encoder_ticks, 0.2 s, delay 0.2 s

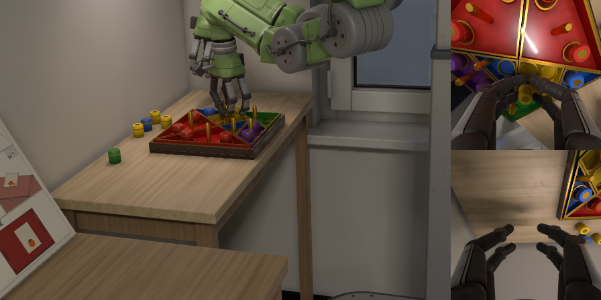R joints 7 3 46 71 126 142 28, 564 -254 854, 18 0 -98, 0 100 0, 38, tips 18 -27 147, 18 27 147, -18 26 146, -18 -27 146. L joints -37 -7 65 47 135 133 -48, 430 -80 797, -3 -5 -100, 80 -60 0, 2, tips 18 12 144, 18 -6 142, -18 -19 146, -18 19 147. Torso joints 644. Base. Camera -202 1566 1340, 35 -87 -34, -94 -35 -6
2132,2079,2577,2856,3479,3668,2361,38,18,-27,147,18,27,147,-18,26,146,-18,-27,146,1630,1964,2788,2587,3579,3556,1499,2,18,12,144,18,-6,142,-18,-19,146,-18,19,147,644,0,0,2048

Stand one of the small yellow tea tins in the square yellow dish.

2132,2079,2577,2856,3479,3668,2361,38,18,-28,147,18,27,147,-18,26,146,-18,-27,146,1630,1968,2767,2593,3593,3534,1514,1,19,11,143,18,-6,142,-18,-5,142,-18,5,142,644,0,0,2048
